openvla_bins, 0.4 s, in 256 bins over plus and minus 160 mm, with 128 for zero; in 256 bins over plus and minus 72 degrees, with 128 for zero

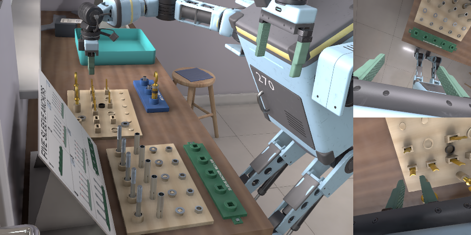R -319 -181 1501, -9 87 48, 23 48 -84, 32. L 210 -120 838, -9 88 47, -41 -46 79, 110. Base. Camera 689, 9 -88 -47

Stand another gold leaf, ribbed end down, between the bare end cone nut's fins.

129 140 134 127 127 129 74 128 128 128 128 128 128 255 128 128 128
